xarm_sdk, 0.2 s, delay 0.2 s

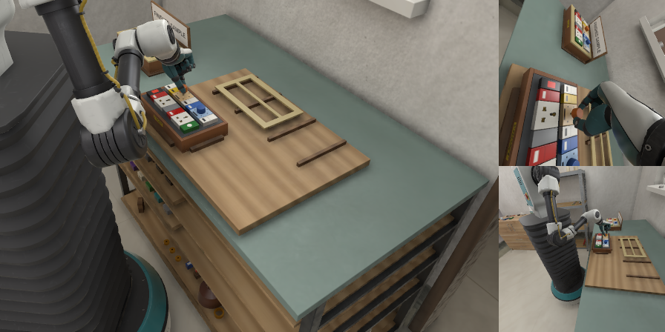R 331 -322 109, 6 -29 -95, 98 17 0, 9, tips 15 30 124, 15 63 125, 7 45 63, -10 42 56, -22 42 51. Base. Camera -679 -559 743, 74 3 -67, 7 -100 4
arm.set_servo_cartesian([330.6, -322.4, 109.1, 179.7, 17.3, 100.0])
arm.set_gripper_position(76)
arm.move_thumb(15.4, 30.5, 124.0)
arm.move_index(15.1, 63.2, 125.5)
arm.move_middle(6.5, 45.0, 62.8)
arm.move_ring(-10.0, 42.4, 56.1)
arm.move_little(-22.0, 41.6, 50.8)
base.move(0.0, 0.0, 0.0)

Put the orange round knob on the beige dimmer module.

arm.set_servo_cartesian([330.7, -322.0, 101.6, 179.2, 17.1, 99.8])
arm.set_gripper_position(0)
arm.move_thumb(16.1, 44.0, 120.4)
arm.move_index(17.2, 49.9, 121.6)
arm.move_middle(6.5, 45.0, 62.7)
arm.move_ring(-10.5, 41.9, 56.8)
arm.move_little(-21.7, 41.6, 50.7)
base.move(0.1, 0.0, 0.0)
